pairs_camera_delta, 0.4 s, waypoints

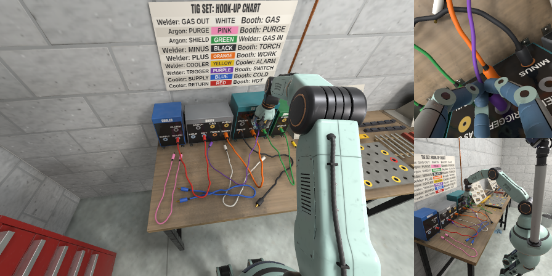R 283 -61 819, 0 61 79, -56 -66 50, 0, tips 0 -6 147, 10 4 147, -6 1 148. Base. Head -8 46. Camera 685, 0 -70 -72

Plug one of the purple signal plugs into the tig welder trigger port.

position x=+0 y=+3 z=-3 rotation rx=+0.3 ry=+0.1 rz=+0.3 grip=+39 thumb thumb_x=+0 thumb_y=+28 thumb_z=-20 index index_x=-32 index_y=-17 index_z=-27 middle middle_x=+35 middle_y=-18 middle_z=-33 | base forward=+0 left=+0 turn_left=+0.0 | head pan=+0.5 tilt=+0.0
